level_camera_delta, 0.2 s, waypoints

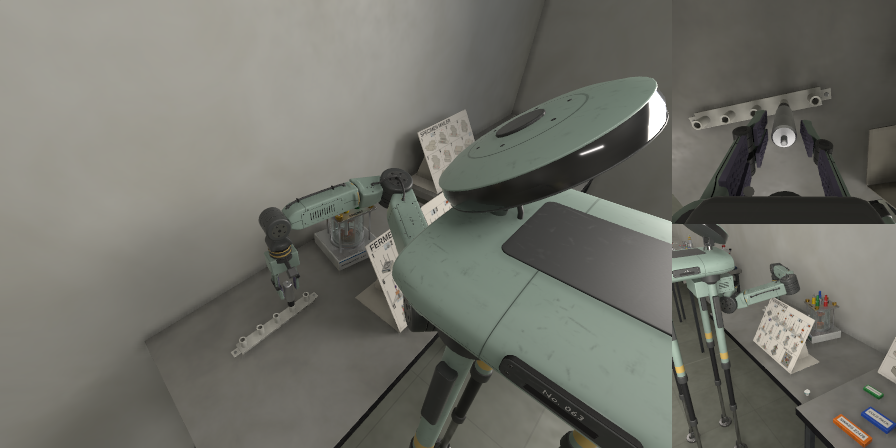R -181 737 641, 0 100 0, 86 0 51, 42. Base. Camera 862, -3 61 79, 100 4 0

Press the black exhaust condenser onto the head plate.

R500499500500500500470 B500500500
